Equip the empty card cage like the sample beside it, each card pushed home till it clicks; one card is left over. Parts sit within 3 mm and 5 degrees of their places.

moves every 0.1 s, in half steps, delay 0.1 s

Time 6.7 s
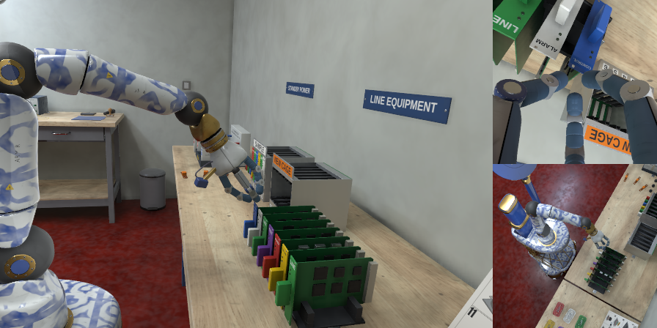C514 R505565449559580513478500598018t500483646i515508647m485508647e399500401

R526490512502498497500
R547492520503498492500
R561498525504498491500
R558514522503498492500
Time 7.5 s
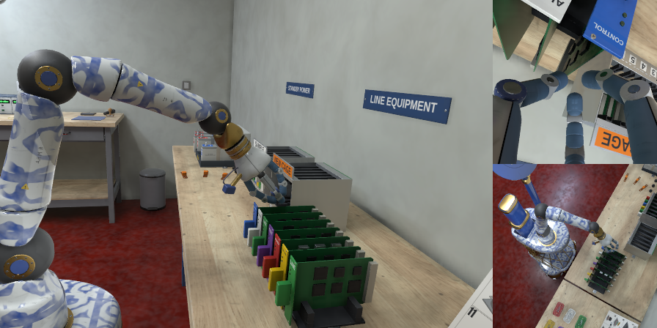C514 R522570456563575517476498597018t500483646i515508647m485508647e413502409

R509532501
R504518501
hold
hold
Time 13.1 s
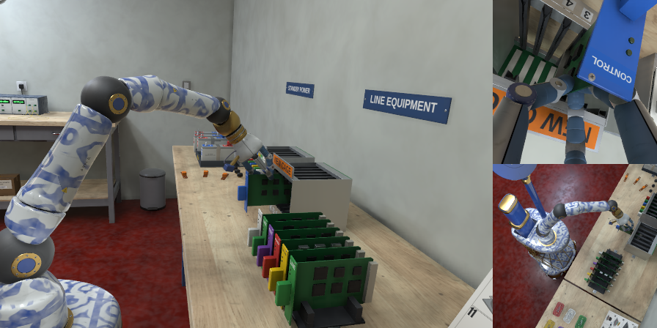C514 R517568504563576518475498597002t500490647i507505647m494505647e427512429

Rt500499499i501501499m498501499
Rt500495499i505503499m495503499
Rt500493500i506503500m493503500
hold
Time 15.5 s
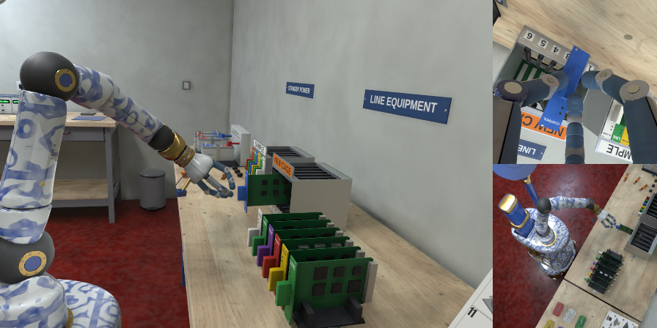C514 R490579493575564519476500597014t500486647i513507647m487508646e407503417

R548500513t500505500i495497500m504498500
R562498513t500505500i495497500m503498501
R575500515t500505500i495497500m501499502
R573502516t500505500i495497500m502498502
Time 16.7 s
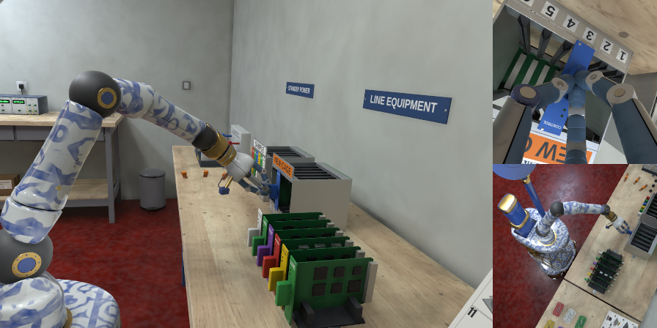C514 R516578500575563519476500597000t500492648i511502649m502502643e423510428

hold
R528508506
hold
hold
R513506502t500505498i491499497m499498501
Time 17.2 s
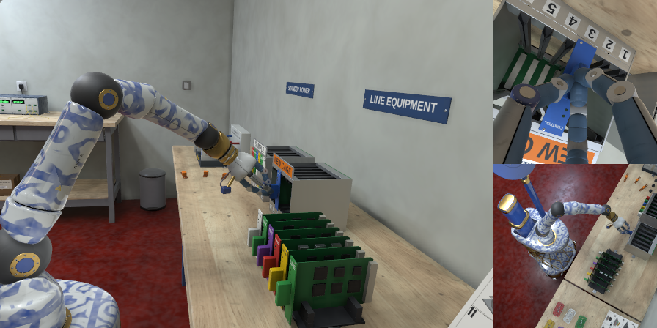C514 R517578500575564519476500597001t500491648i513500649m504502642e424511429

R498504496t500501500i499500500m499500500
R471496486t500499500i501500500m499500500
R446488468t500498500i502502499m497501500
R445476440499500504500t500494499i502505498m489504503
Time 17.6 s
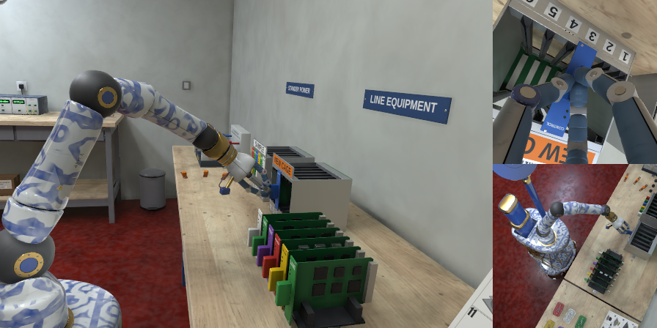C514 R512576497575563519476500597003t500490648i514501650m502503642e418507424

R464474417499502509500t500492499i503506498m485505504
R478474402497502510500i501506498m487504503
R481472400496500512500t500497499m491503502
R486472401496500512500
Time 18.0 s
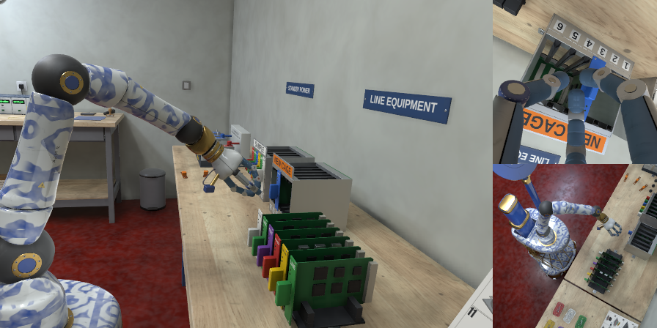C514 R505571477571568518476500597016t500483647i515507647m488508646e408502411

R490474399496500512500
R494474396496500512500i499501500
R499474400497502515500
R503476408497502515500
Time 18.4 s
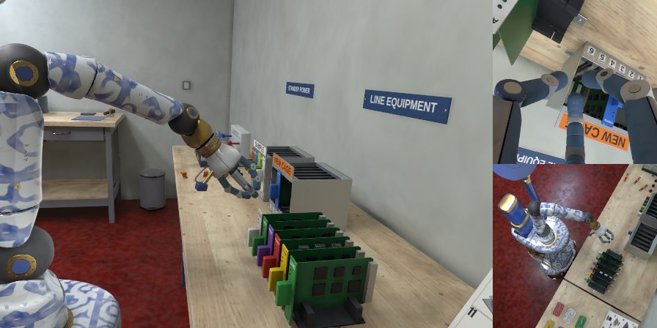C514 R504565455564575516476500597018t500483647i515509647m486509646e398500402

R505480422496500512500
R505486439496500509500
R504490461498500506500
R503496482
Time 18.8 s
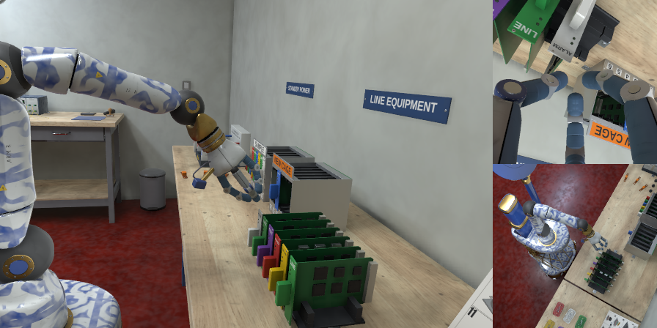C514 R505562443559579515476500597018t500483647i515509647m486509646e395500399

hold
R500500500
R500500500499500502500
hold
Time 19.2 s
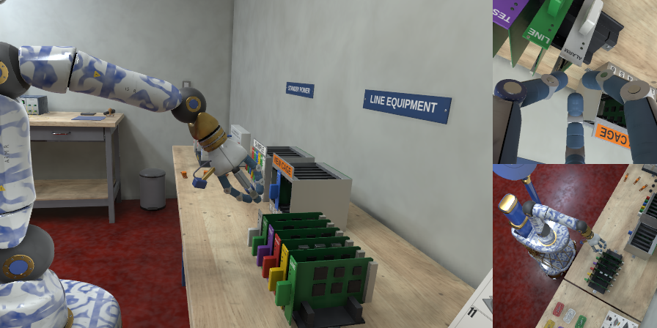C514 R505562441558580515476500597018t500483647i515509647m486509646e395500399

R500500500
R502500501
R513500502501500498500
R531504505501500496500
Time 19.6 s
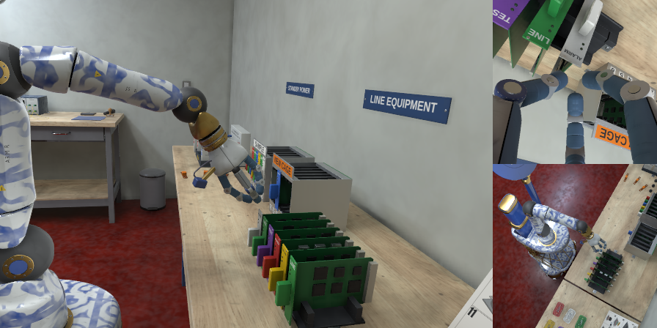C514 R507562442559579515476500597018t500483647i515509647m486509646e396500399

R551508508503500492500
R565512513504500491500
R563520512503500492500
R550528509504500495500
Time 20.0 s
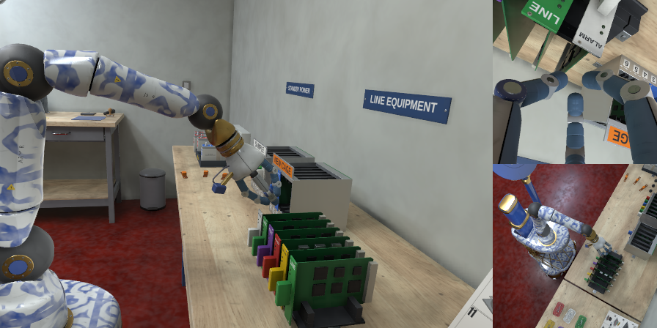C514 R519565444562576517476499597018t500483647i515509647m486509646e406501404

R539534508
R525536506502500497500
R516536505
R510530503
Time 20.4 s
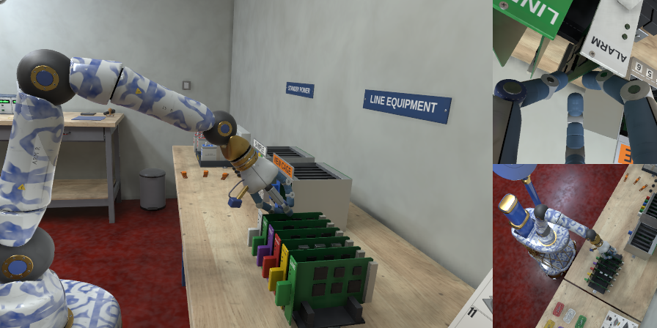C514 R525574446564575518476497597018t500483647i515509647m486509646e412502407

R506518502
hold
hold
hold
Rt500503500i497498500m502498500
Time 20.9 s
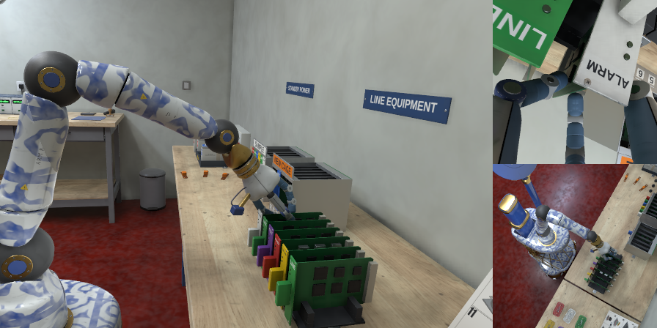C514 R526575446564575518476497597017t500483647i514509647m486509646e414502407

Rt500505500i495497500m503497500
Rt500505500m504497500
Rt500505500i495497500m504498500
Rt500505500i495497500m504498500
Rt500505500i495497500m504498500
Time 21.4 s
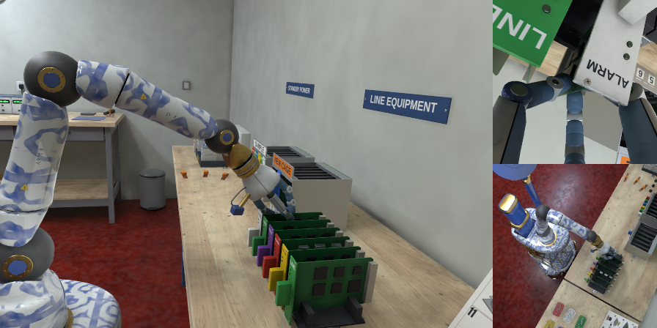C514 R526575446564575518476497597005t500490647i509506647m490506647e414502407

Rt500500499i497498499m504497500
Ri499499499m505497500
Rt500503499i497497498m502499499
Rt500518491i480488486m518489487
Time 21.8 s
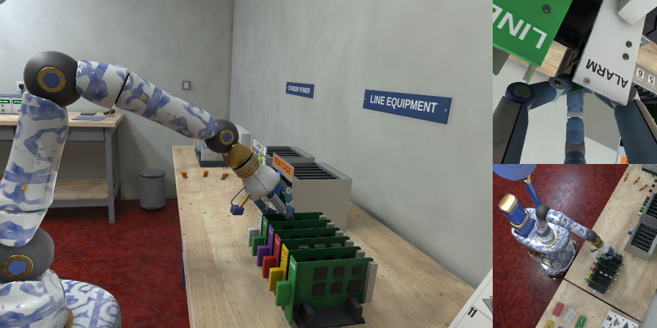C514 R526575446564575518476497597003t500489647i507505647m493505648e414502407

Rt500531480i465479468m532481469
Rt500537469i459475451m539477453
Rt500535470i460476452
Rt500534471
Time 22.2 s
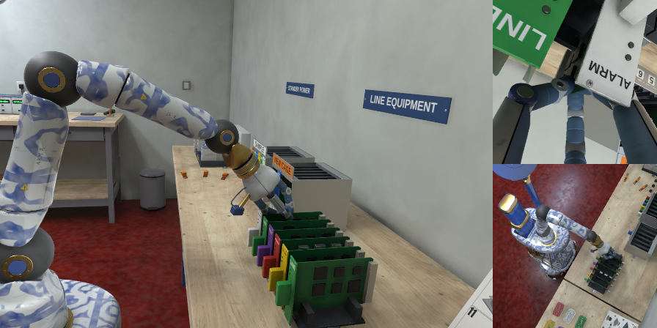C514 R526575446564575518476497597000t500493646i504504646m495504646e414502407

R500496500t500534472m538477455
R500486500
R500472500
R497452500
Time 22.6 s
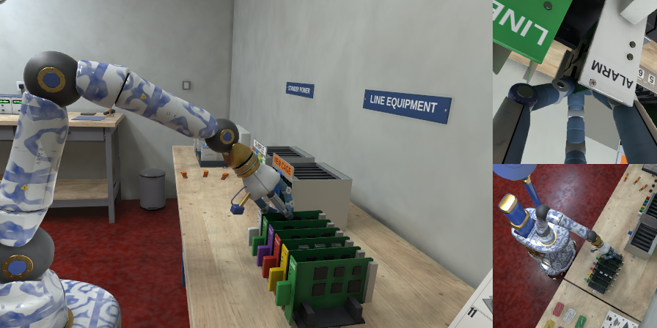C514 R526573446564575518476497597000t500494645i504504646m495504646e413502407

R492436507
R474442528
R453460550
R440482565
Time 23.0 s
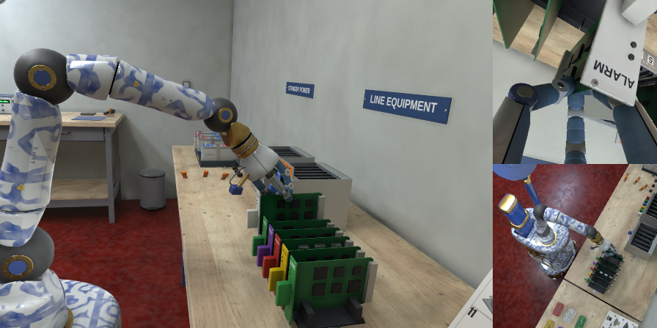C514 R522562450564575518476497597000t500494645i504504646m495504645e408501406

R438502568502500501500
R438518568
R436524567
R441524561
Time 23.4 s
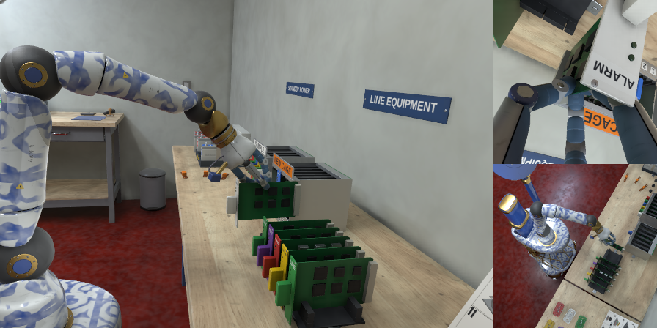C514 R506564466564575518476497597000t500494645i504504646m495504646e403501406

R451522551
R464516538
R476510527
R489504512
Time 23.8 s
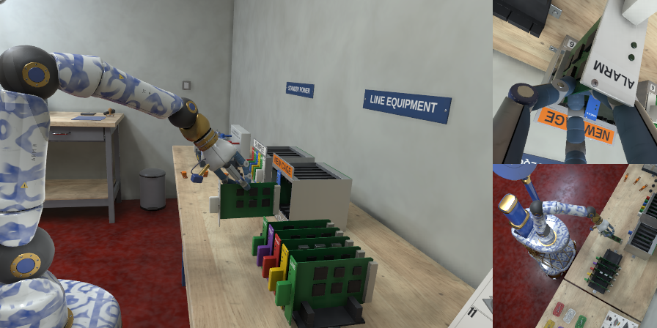C514 R498568475564575518476497597000t500494645i504504646m495504645e403501407

hold
hold
R513498502499498502500
R529498504498496503500
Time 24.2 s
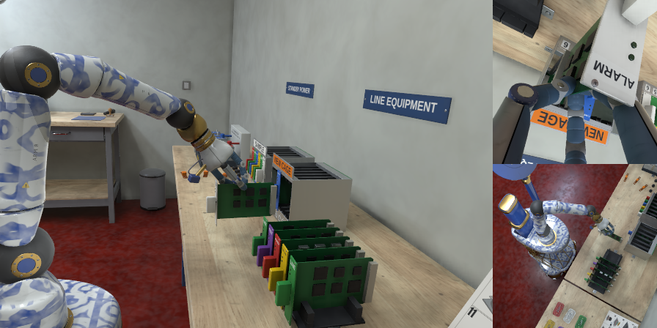C514 R498568475563575518476497597000t500494645i504504646m495504645e404501408

R544500507496496502500
R550500509496498502500
R553498512
R555498513
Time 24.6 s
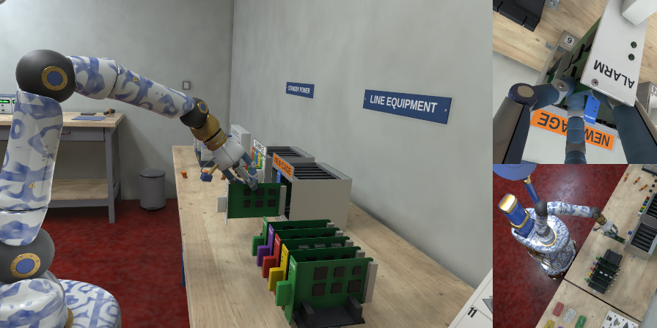C514 R507568478561577517474499596000t500494645i504504646m495504645e412503413

R555498513
R553500512
R545500510
R534498508
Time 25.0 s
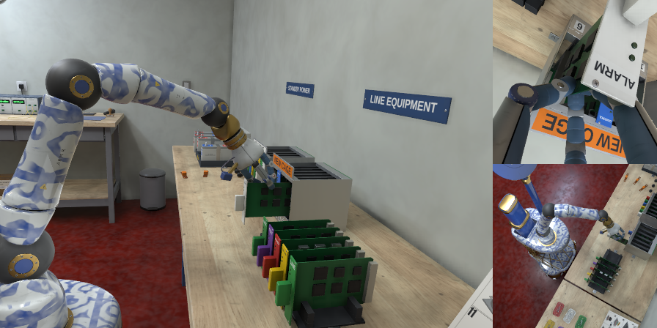C514 R519568480561577517474499596000t500494645i504504646m495504646e420506418

R518498503
hold
R500498500
hold
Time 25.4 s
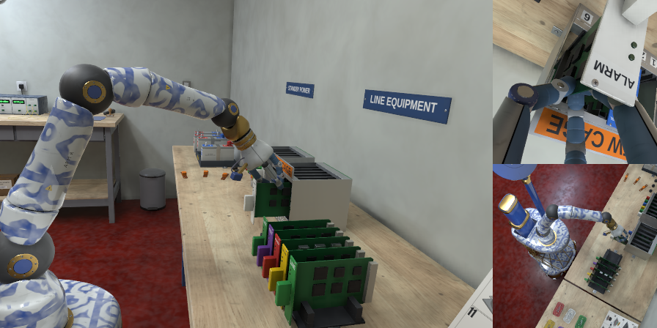C514 R523568481561577518474499596000t500494645i504504646m495504645e422507419

R500500500t500527480i467480467m532481469
Rt500510495i487492492m513492492
Rt500499500i500500501m499500500
Rt500499500i501500500m499500500
Rt500499499i501501499m499501499
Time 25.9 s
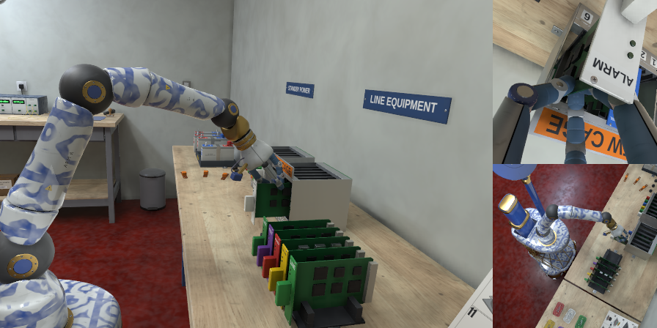C514 R523568481561577518474499596001t500491647i506505648m493505647e422507419

Rt500499499i501501499m499501499
Rt500496499i505503499m496502499
Rt500492500i507503500m494502500
Rt500494501i507502500
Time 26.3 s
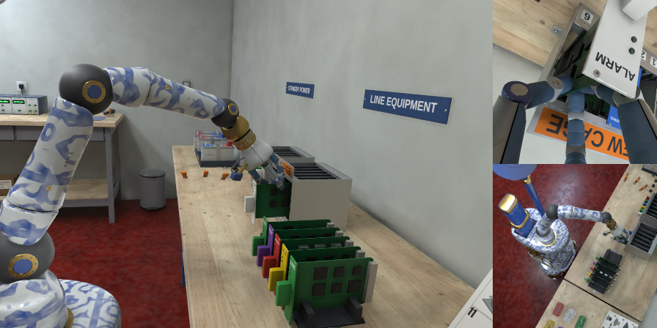C514 R523568481561577518474499596010t500486646i510508646m490507646e422507419

R499500502m496501501
R497498500
R494486498
R485470497
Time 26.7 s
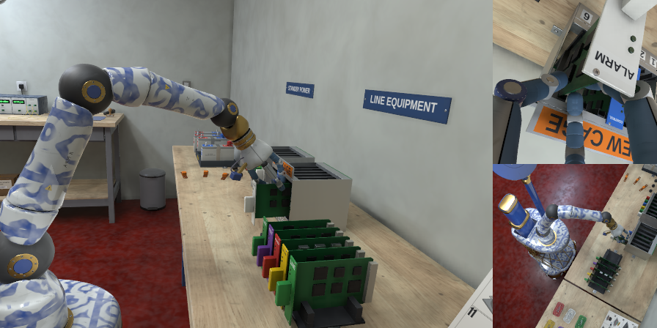C514 R522566481561577518474499596017t500483647i514509647m486508646e421507419

R463454490500500497500
R440446481500500493500
R418462473503502490500
R408490467503502490500
